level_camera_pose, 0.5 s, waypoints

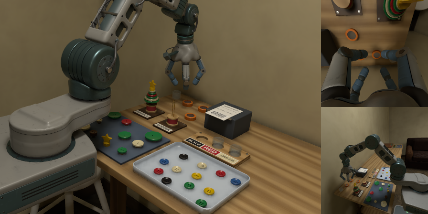R 123 446 1283, 10 98 14, 0 -14 99, 54, tips 0 -37 158, 36 0 158, 0 36 158, -36 0 158. Base. Camera 560, 3 40 92, 100 -6 0
R531611571510598514500486599054t500500500i500500500m500500500r500500500 B500500500

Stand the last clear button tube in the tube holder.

R525619595512598517499483598054m500501500r499500500
